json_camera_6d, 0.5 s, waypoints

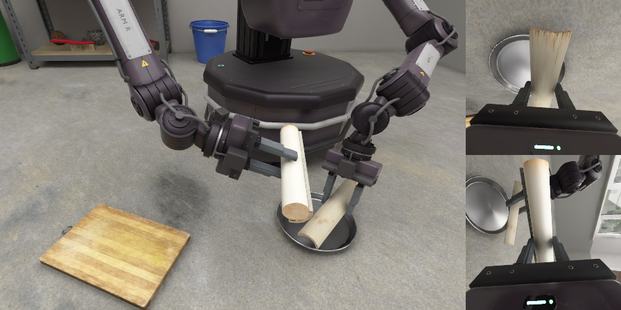R 99 17 501, 94 32 7, 30 -75 -58, 37. L 246 116 627, -21 94 28, 74 34 -58, 48. Camera 524, 2 -82 -58
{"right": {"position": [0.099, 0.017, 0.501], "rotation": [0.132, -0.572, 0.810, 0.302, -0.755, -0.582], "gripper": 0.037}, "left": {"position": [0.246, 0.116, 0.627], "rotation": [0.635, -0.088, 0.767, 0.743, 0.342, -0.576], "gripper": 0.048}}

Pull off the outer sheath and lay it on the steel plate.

{"right": {"position": [0.099, 0.017, 0.500], "rotation": [0.132, -0.572, 0.809, 0.297, -0.756, -0.583], "gripper": 0.028}, "left": {"position": [0.247, 0.156, 0.658], "rotation": [0.702, -0.066, 0.710, 0.690, 0.309, -0.654], "gripper": 0.043}}
